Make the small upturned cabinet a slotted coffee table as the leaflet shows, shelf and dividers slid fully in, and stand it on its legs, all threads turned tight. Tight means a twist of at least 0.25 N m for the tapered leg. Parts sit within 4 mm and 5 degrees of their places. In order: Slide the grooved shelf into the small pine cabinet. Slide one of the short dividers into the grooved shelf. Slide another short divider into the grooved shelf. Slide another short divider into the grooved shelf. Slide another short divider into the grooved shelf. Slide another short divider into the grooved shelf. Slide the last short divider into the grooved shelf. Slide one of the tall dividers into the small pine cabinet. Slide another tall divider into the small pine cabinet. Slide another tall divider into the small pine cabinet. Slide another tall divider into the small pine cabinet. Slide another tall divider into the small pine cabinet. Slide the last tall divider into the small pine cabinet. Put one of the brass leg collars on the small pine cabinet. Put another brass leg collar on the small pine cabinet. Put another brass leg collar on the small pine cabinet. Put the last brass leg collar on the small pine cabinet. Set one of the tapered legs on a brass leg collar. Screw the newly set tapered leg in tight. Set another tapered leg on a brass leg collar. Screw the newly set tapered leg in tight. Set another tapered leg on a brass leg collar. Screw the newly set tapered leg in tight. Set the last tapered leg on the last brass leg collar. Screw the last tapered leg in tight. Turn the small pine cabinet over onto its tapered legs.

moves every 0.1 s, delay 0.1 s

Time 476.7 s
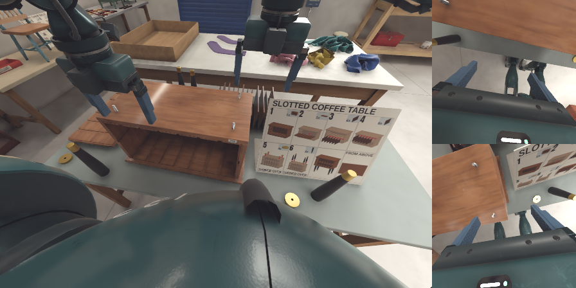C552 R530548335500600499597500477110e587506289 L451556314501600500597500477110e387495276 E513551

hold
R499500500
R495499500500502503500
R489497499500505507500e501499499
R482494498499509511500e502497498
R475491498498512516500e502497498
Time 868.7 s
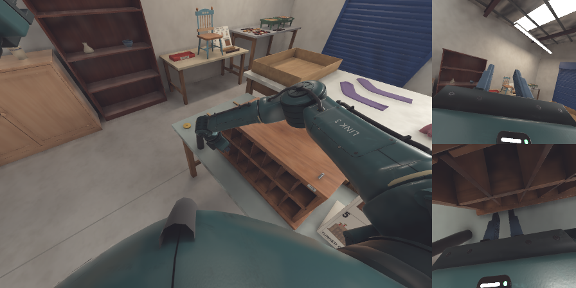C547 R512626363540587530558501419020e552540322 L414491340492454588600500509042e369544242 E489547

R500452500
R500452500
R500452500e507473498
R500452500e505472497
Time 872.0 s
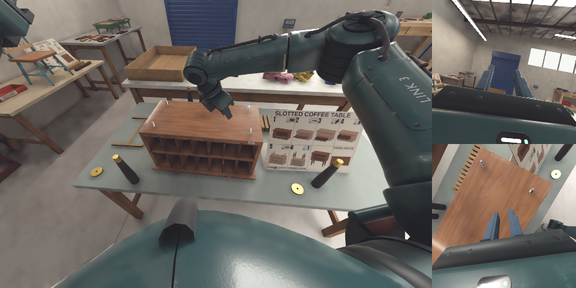C547 R512582363540587529558501419020e559517319 L414491340492454588600500509042e368544246 E489547

B505521445
B505518453
B504515460
B502512468
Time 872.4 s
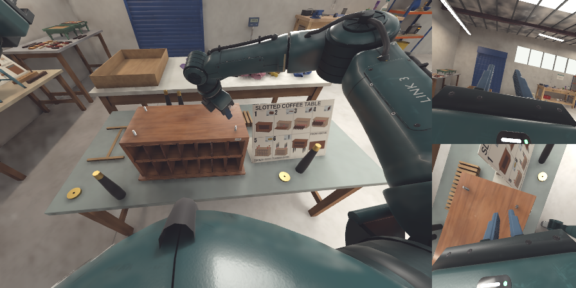C547 R512582363540587529558501419020e559517319 L414491340492454588600500509042e369544244 E489547

B501509477
B501505487
hold
hold
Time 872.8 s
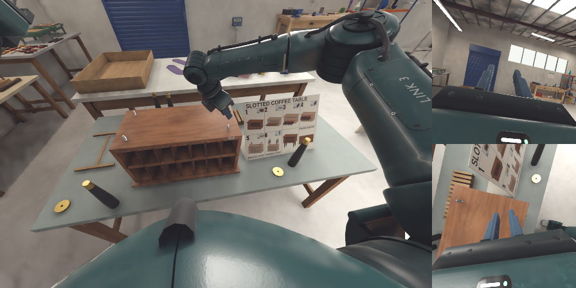C547 R512582363540587529558501419020e558517320 L414491340492454588600500509042e369544242 E489547

hold
hold
hold
hold
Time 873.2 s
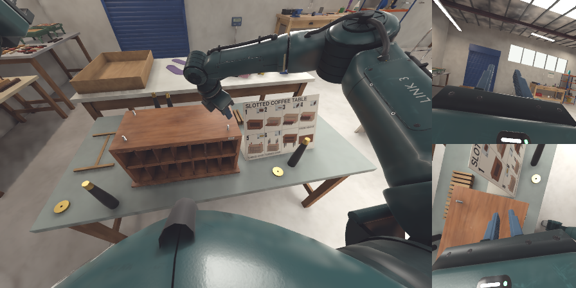C547 R512582363540587529558501419020e558517320 L414491340492454588600500509042e369544242 E489547

R502501500500500500540
R511503503500499500540
R523507506501498499540
R535511509501497498534
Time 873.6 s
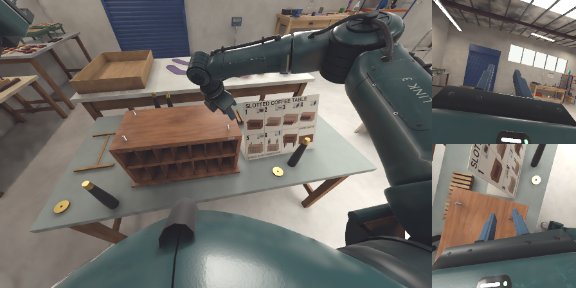C547 R517583364540586531559501420044e562518320 L414491340492454588600500509042e369544242 E489547

R544514511501496498500
R548516512502495499500e540503493
R549518510502495498500e538502491
R548521505502495498500
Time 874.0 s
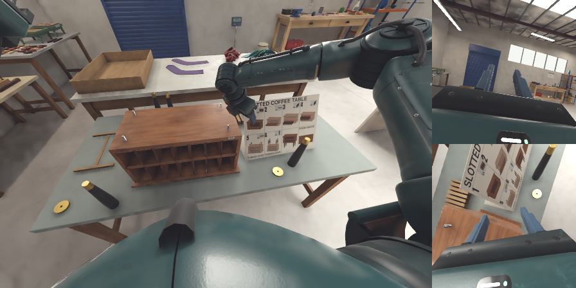C547 R537590369540584536565501424069e578520318 L414491340492454588600500509042e369544242 E489547

R545527500502495498500
R540533493502495498500
R534536487502495498500
R527540480502495498500e523523491
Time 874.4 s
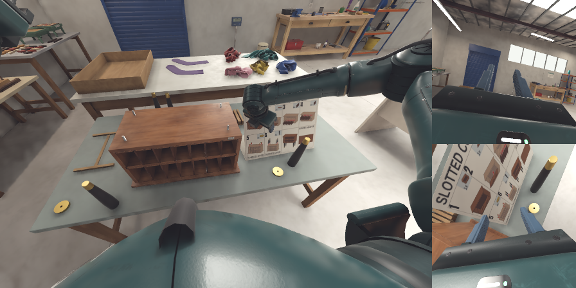C547 R555604366539582541571502429069e593526313 L414491340492454588600500509042e369544242 E489547

R522541476502496498500e521527491
R520542475501496498500e520532490
R519542474501495498500e518531488
R519542474502495498500e516532487
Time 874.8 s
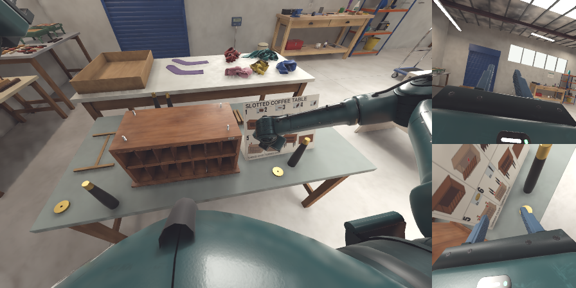C547 R564622355539580546575501434069e602539308 L414491340492454588600500509042e369544242 E489547

R519541474502496498500e515530486
R518540475502496498500e514529485
R516537477502496499500e511524486
R512528482501497499500e508520488
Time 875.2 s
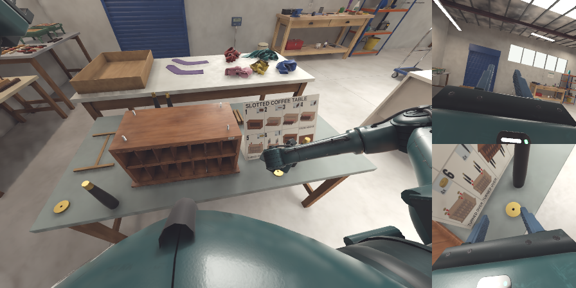C547 R572640344538577551579500439069e608551302 L414491340492454588600500509042e369544242 E489547

R508518488501498499500e506515490
R504509494e504508494
R502504498
hold
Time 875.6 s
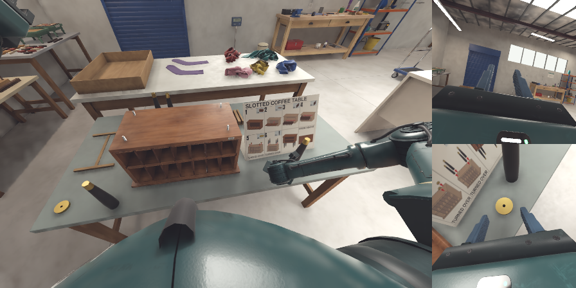C547 R574645341538576552580500441069e609555299 L414491340492454588600500509042e369544242 E489547

hold
hold
R504508506
R507516511500499501500
R508519513
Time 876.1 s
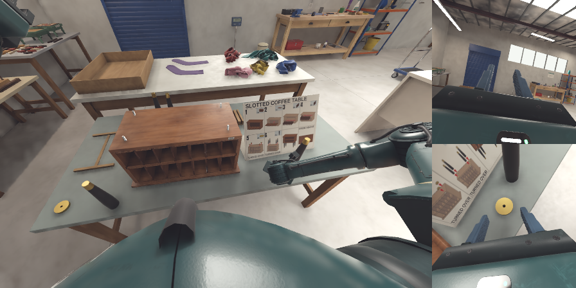C547 R575647343538576552580500441069e609556300 L414491340492454588600500509042e369544242 E489547

R508518512
R508516511
R507514510
R506512508
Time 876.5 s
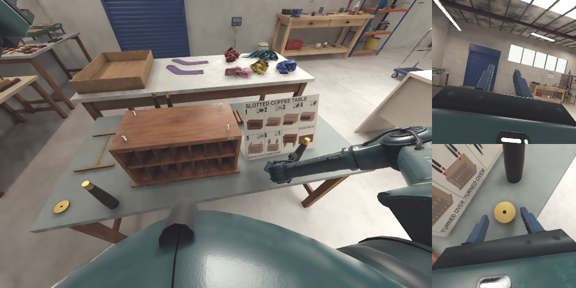C547 R579655348537577552581501441069e607559300 L414491340492454588600500509042e369544242 E489547

R505510506
R504508506
R503507505
R501504503
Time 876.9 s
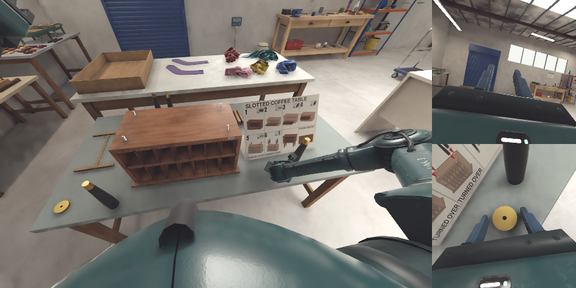C547 R581659351537577552581501441069e606561301 L414491340492454588600500509042e369544242 E489547

Re497499503
R501504502500500500460
R501504502500500500460
R502504502500500500460
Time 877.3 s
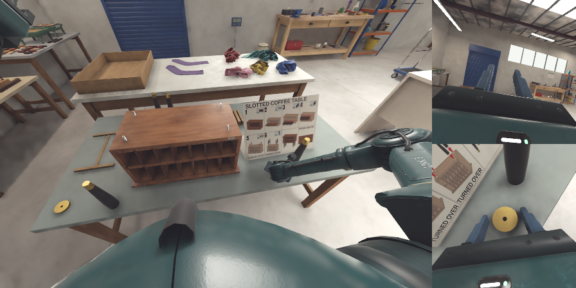C547 R581659351537577552581501441062e605561302 L414491340492454588600500509042e369544243 E489547

R502504502500500500460
R502504501500500500460
R502504500499500500490
R502504500499500501490
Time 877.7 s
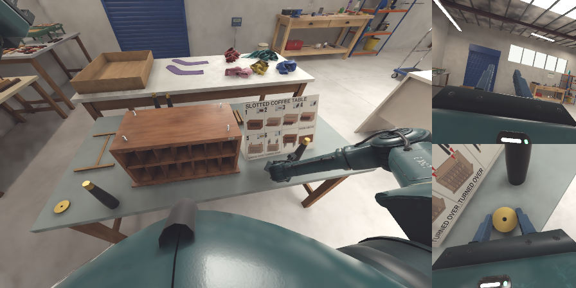C547 R581659352537577552581501441050e605561302 L414491340492454588600500509042e369544243 E489547

R502504500500500500490
hold
hold
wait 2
R501492499
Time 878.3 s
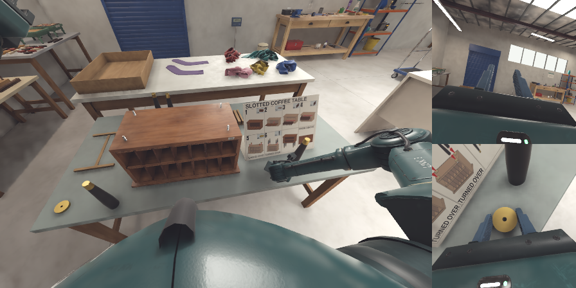C547 R581659352537576553581501441050e605561301 L414491340492454588600500509042e369544243 E489547

R500480498
R498467500
R494463500500499500500e511479497
R486461507500497500500
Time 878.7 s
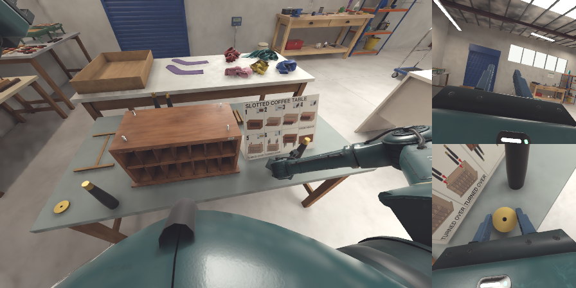C547 R580649351537577552581501442050e610554299 L414491340492454588600500509042e369544242 E489547

R479460514499496500500
R475458519499494500500
R472458520500493500500
R471458521501493500500e491482511
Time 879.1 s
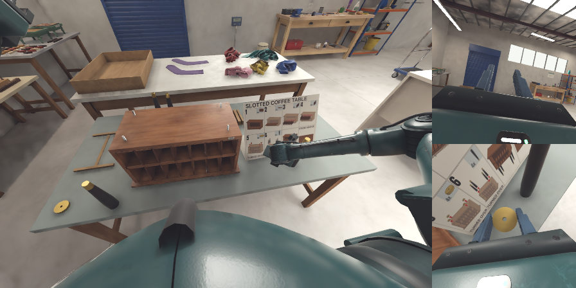C547 R571631357533577554585501448050e609547301 L414491340492454588600500509042e369544242 E489547

R471459521500493500500
R471459521500493499500
R470459522500493499500
R469460522500492500500e486483512
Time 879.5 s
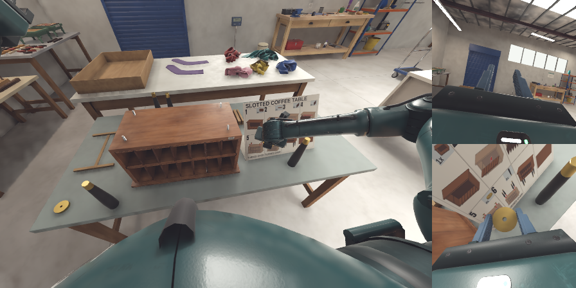C547 R558613366527577558591500458050e604539306 L414491340492454588600500509042e369544242 E489547

R467462523500492500500e482482513
R465465525500492500500e477485515
R463469526500493500500e475488515
R461473528501493500500e470490516
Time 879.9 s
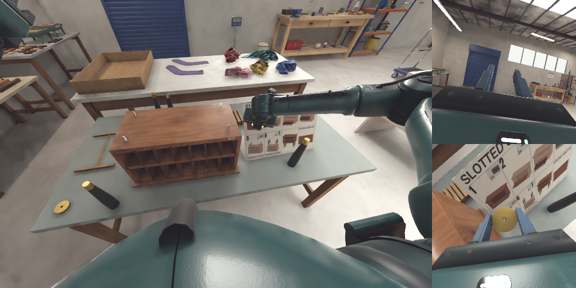C547 R543598377520577560595500468050e595533313 L414492340492454588600500509042e369544242 E489547

R459477529501492500500e466491516
R457481530500492500500e463493515
R456483530500493501500e462496513
R458485529500493501500e461497511
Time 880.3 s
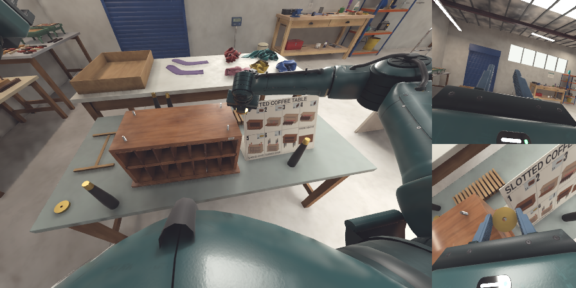C547 R525588390513577562598500479050e579530319 L414491340492454588600500509042e369544242 E489547

R461488527501493500500
R470490521501495500500
R480494513500497500500
R491496507501498500500
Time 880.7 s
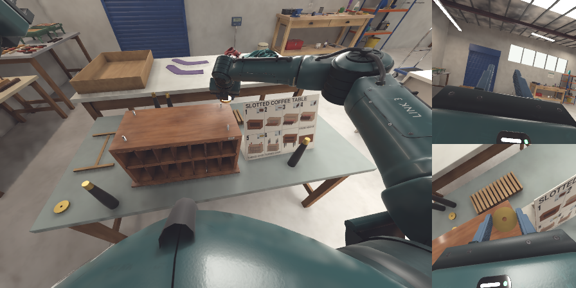C547 R511583400508577563599500487050e565530322 L414491340492454588600500509042e369544242 E489547

R497498503
hold
R500500500
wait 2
R498506501499500501500
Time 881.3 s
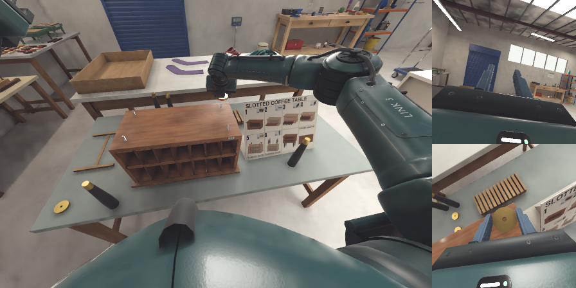C547 R509583401507577564599500489050e564530322 L414491340492454588600500509042e369544242 E489547

R496512501499500503500
R496513501
R499509501
R500505500
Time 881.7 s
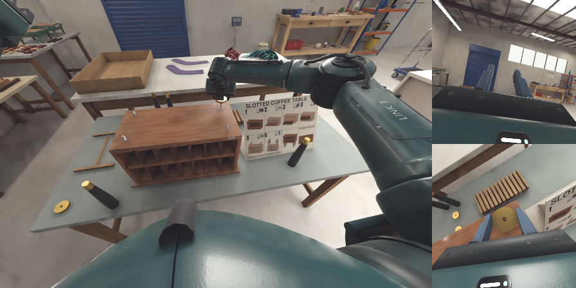C547 R507587402505578563599503489050e563533322 L414491340492454588600500509042e369544242 E489547

R500503500
hold
R500499500499500500500
hold
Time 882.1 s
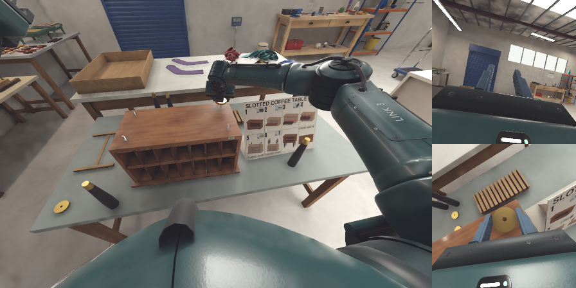C547 R508589402505578563599503489050e563534322 L414491340492454588600500509042e369544242 E489547

R500499500
hold
hold
R500501499
R499502498
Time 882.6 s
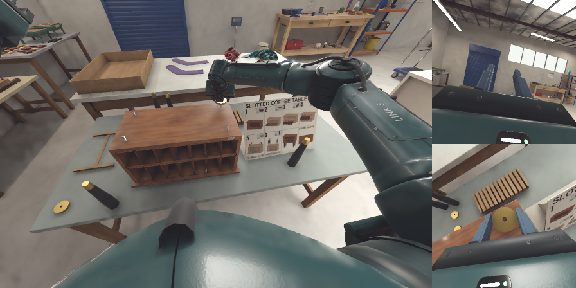C547 R507589402505578562599503489050e563534322 L414491340492454588600500509042e369544242 E489547

R499503499
R499504500
R500505500
R500499500
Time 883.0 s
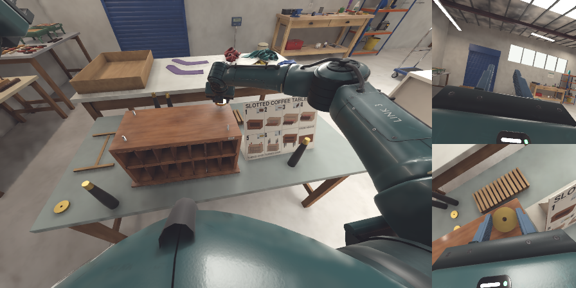C547 R507590402505578562599503489050e563535323 L414491340492454588600500509042e369544243 E489547

R500498500
hold
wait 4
R500501500
R500502500
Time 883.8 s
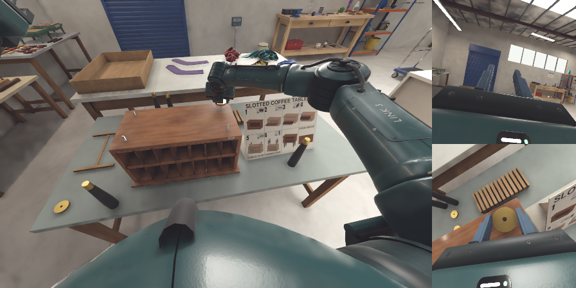C547 R507590402505578562599503489050e563535322 L414491340492454588600500509042e369544242 E489547

R500504500
R500503500
R499503500
R499504500
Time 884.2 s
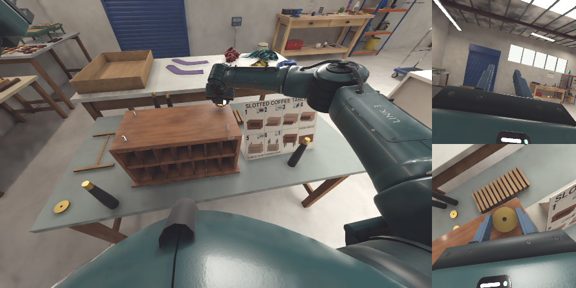C547 R507591402505578562599503489050e563535322 L414491340492454588600500509042e369544242 E489547

R499504500
R499504500
R499503500
R500503500
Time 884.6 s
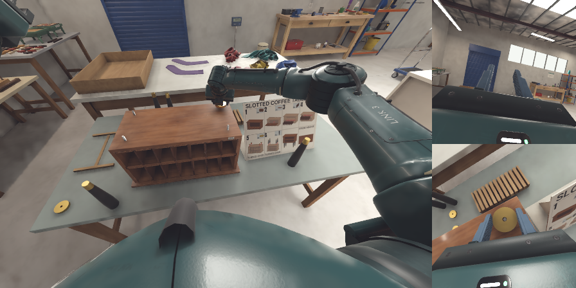C547 R507593402505578562599503488050e562536322 L414491340492454588600500509042e369544242 E489547

R500503500
R500504500
R499503500
R499502500
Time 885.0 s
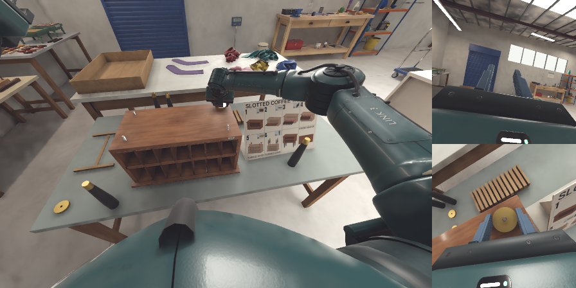C547 R507595402505578562599503489050e562537322 L414491340492454588600500509042e369544242 E489547

R499503500
R499504500
R499504500
R499505500
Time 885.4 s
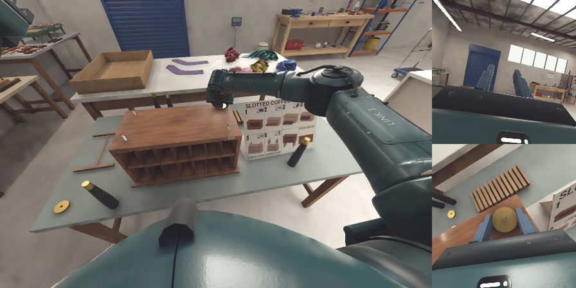C547 R507595402506578563599502488050e562538323 L414491340492454588600500509042e369544243 E489547

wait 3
R500505501
hold
R500505499
hold
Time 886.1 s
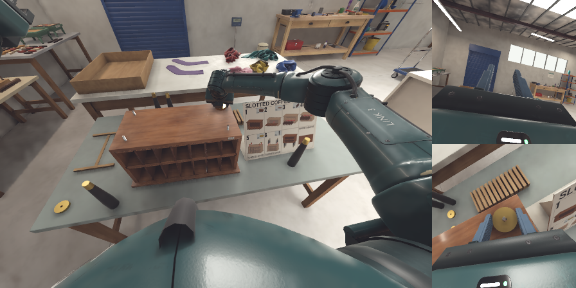C547 R507595402506577563599502488050e562538323 L414491340492454588600500509042e369544243 E489547

R499504500
R499505500499500501500
R498505499
R498505500
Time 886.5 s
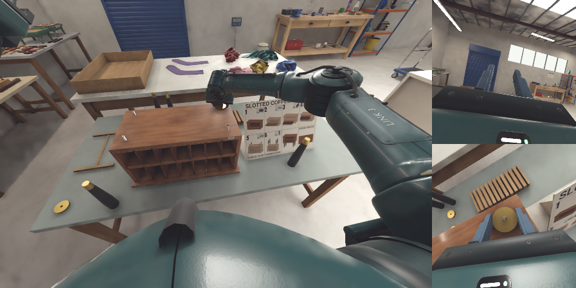C547 R507595402506577563599502488050e562538323 L414491340492454588600500509042e369544243 E489547

R498505501
hold
R498504502
R499504502
hold
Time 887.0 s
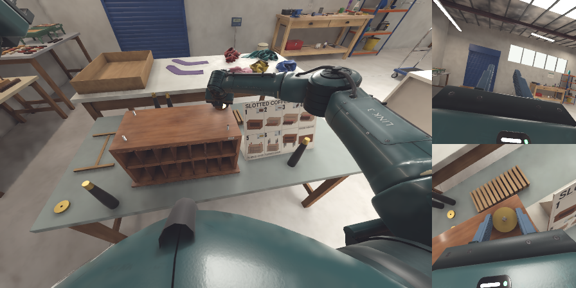C547 R507595402506578563599502488050e562538323 L414491340492454588600500509042e369544243 E489547

R500505503
hold
R501505502
R501505501
R502504501
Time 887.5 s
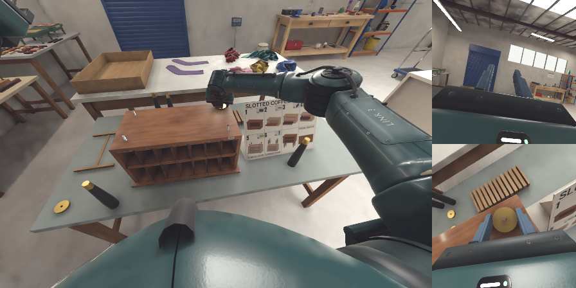C547 R507595402506578563599502488050e562538323 L414491340492454588600500509042e369544243 E489547

R501505500
R501505499
hold
R501505498
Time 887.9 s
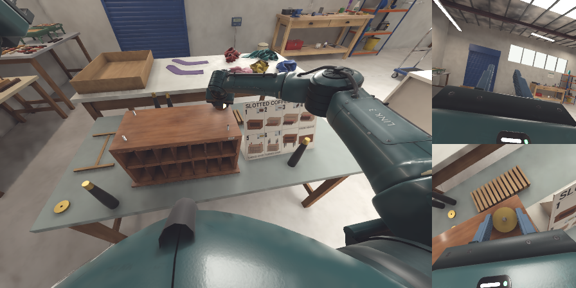C547 R507595402505577563599502489050e563538323 L414491340492454588600500509042e369544243 E489547

R500505497
hold
R499505498
R498505498
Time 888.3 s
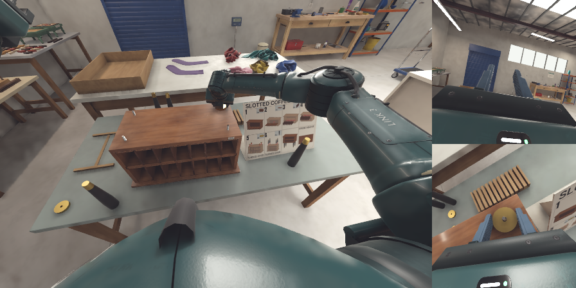C547 R507595402505577563599502489050e563538323 L414491340492454588600500509042e369544243 E489547

R497505498
R497505499
R496505500
R495505500
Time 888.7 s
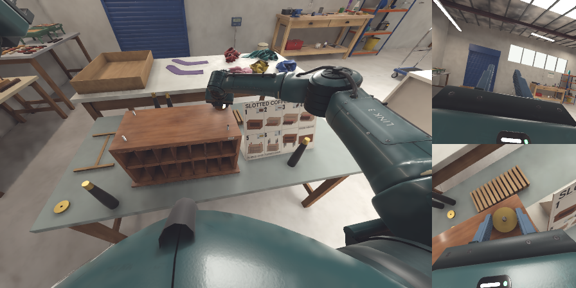C547 R507595402506577563599502488050e562538323 L414491340492454588600500509042e369544243 E489547

R495505501
R494505501
R494504502
R495504503
